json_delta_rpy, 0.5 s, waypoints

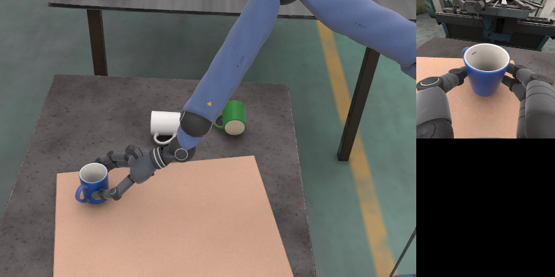R 872 -838 78, 73 -54 -43, -59 -80 0, 70, tips 0 -46 177, 15 46 178, -15 45 178. Camera 1441 128 1271, -53 -51 -68, -72 69 4

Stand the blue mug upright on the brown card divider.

{"arm": {"position": {"x": -0.8, "y": -0.1, "z": -9.6}, "rotation": {"roll": 0.0, "pitch": -0.1, "yaw": 0.0}, "grip": 0.36, "thumb": {"thumb_x": 0.0, "thumb_y": 32.2, "thumb_z": -7.9}, "index": {"index_x": 0.0, "index_y": -23.8, "index_z": -4.0}, "middle": {"middle_x": 0.0, "middle_y": -27.9, "middle_z": -5.9}}}
